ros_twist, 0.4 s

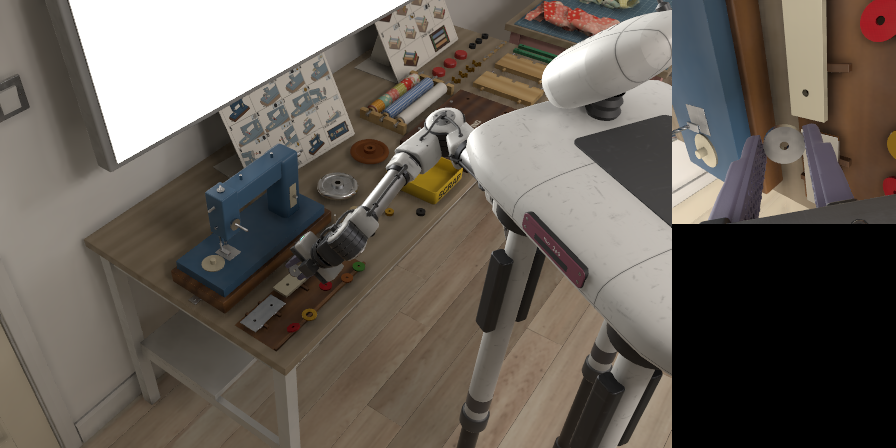R 572 376 102, 56 32 -77, -60 -48 -64, 29. Base. Camera -520 745 1266, 69 -29 -66, -39 -92 0

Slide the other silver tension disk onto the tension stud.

twist: {linear: {x: 0.032, y: 0.045, z: 0.049}, angular: {x: 0.25, y: -0.64, z: 0.07}}
gripper: {position: 0.024}
cmd_vel: {linear: {x: 0.000, y: 0.000}, angular: {z: 0.000}}
